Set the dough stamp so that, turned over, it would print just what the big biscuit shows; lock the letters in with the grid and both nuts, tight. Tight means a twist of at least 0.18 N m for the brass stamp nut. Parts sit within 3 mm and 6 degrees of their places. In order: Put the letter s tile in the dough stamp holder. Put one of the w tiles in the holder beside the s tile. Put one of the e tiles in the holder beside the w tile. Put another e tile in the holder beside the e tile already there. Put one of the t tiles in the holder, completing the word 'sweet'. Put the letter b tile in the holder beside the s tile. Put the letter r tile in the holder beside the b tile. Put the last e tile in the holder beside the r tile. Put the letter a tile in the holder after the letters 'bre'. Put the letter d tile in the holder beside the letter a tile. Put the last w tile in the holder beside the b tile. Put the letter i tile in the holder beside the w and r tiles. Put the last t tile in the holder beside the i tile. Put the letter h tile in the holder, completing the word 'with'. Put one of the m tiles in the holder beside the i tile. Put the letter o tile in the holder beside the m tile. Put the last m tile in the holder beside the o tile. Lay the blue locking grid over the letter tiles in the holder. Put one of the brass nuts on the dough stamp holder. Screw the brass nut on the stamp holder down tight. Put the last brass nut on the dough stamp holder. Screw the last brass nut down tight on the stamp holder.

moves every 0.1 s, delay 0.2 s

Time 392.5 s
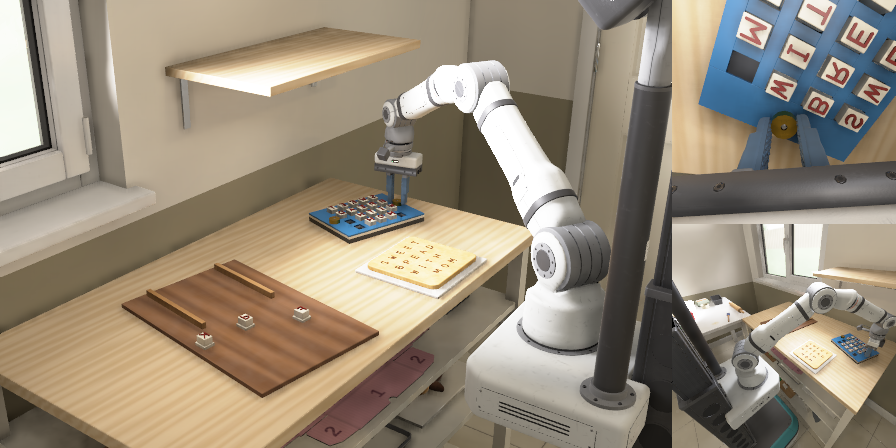C524 R541701748499600501409499542024e575607669

R500500500500502500500
R500500500500510500500
R500500501500522500500
R500500501500536500500
R500500501500547500500
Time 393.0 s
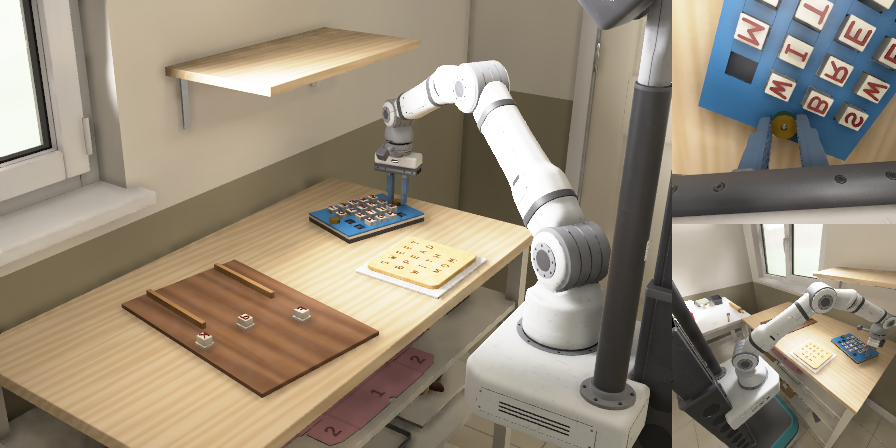C524 R541701748499600501413499550024e575607669

R500500501501552500500
R500500501501553500500
R500500501501553500500
R500500501501553500500
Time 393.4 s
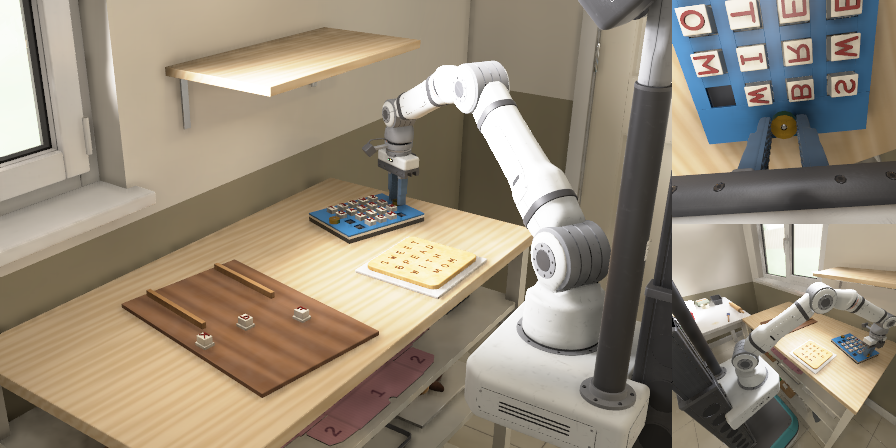C524 R541701748500600501461499592024e575607669

R500500500501554499500
R500500500501554499500
R500500500501553500500
R500500500501553500500
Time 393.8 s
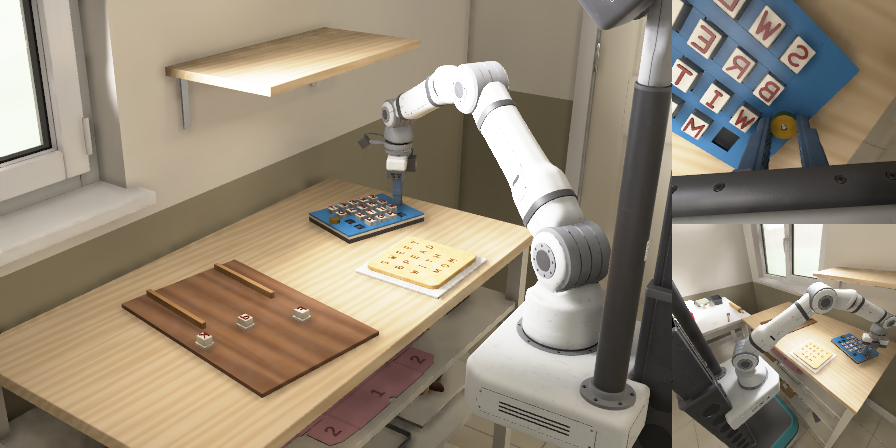C524 R541701748501600501534499594024e575608669

R500500500501553500500
R500500500500554499500
R500500500500554499500
R500499500501553499500
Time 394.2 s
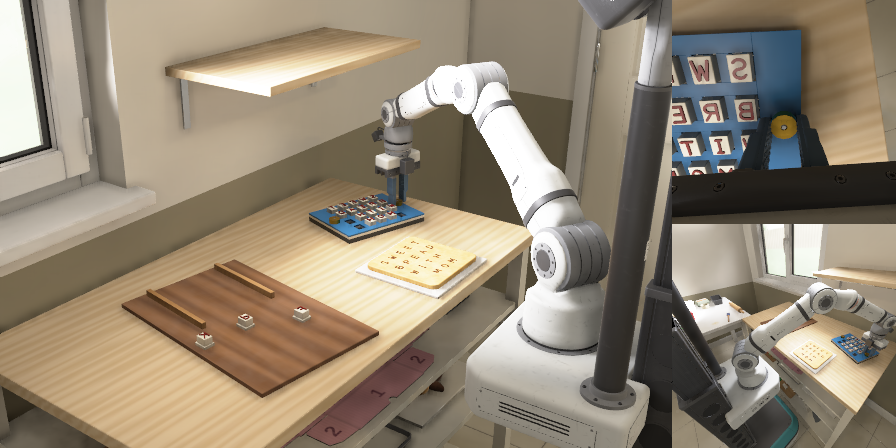C524 R541701748501600500589499546024e575608669

R500499500501553499500
R500499500501553499500
R500499500500554500500
R500499500500552500500
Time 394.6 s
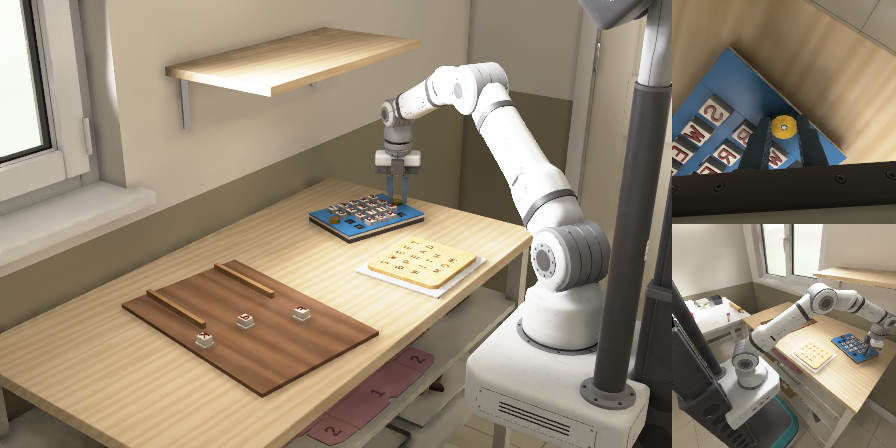C524 R541701748501600499596499473024e575608669

R500499500500542499500
R500499500500532499500
R500499500500526499500
R500499500500525500500
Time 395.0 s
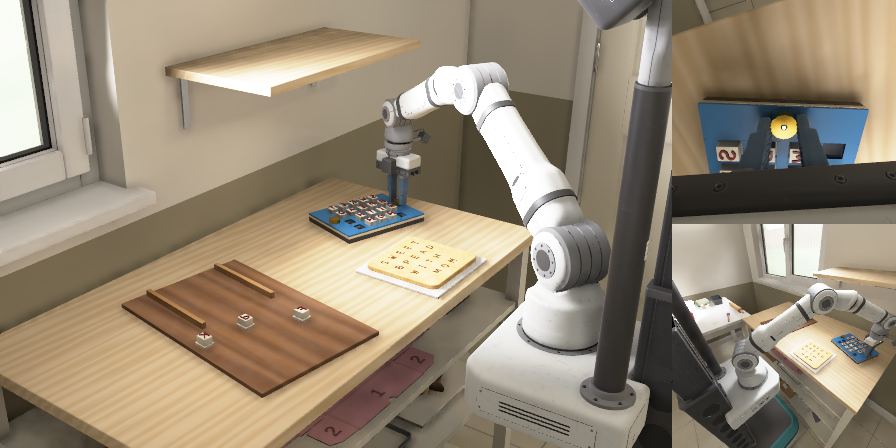C524 R541701748500600499560499420024e575608670

R500499500500524500500
R500499500500524500500
R500500500500497500500
hold
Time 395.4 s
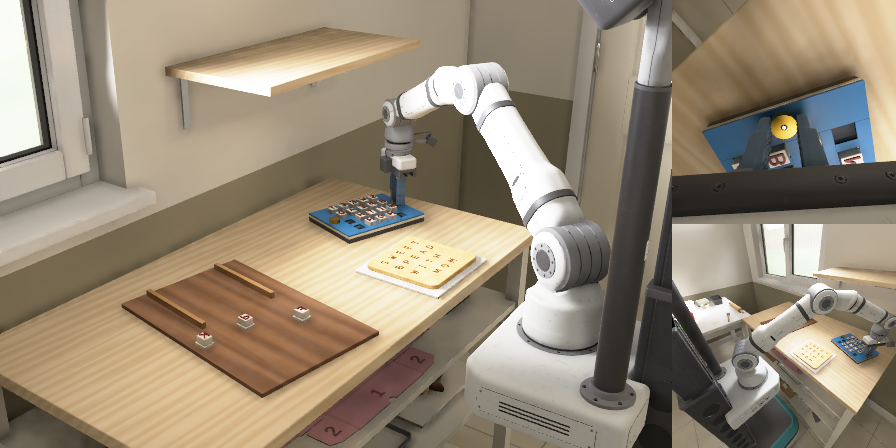C524 R541701748500600499529499404024e575608670

hold
hold
hold
R500500500500503500500
